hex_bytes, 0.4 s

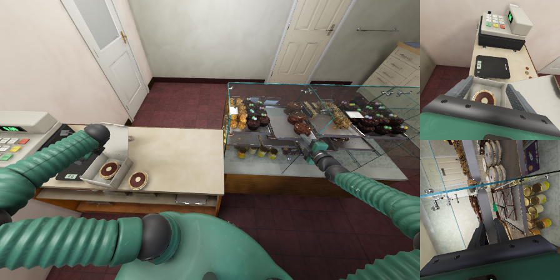R 498 590 473, 4 34 94, -1 94 -34, 24. L -570 550 353, -70 70 15, 21 0 98, 88. Base. Head 25 52. Camera 1712, 0 79 62, 100 0 0

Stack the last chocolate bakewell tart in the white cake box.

7FC7D58D07D8802802FFF5767FEA347EA9787FD32E800800800800800
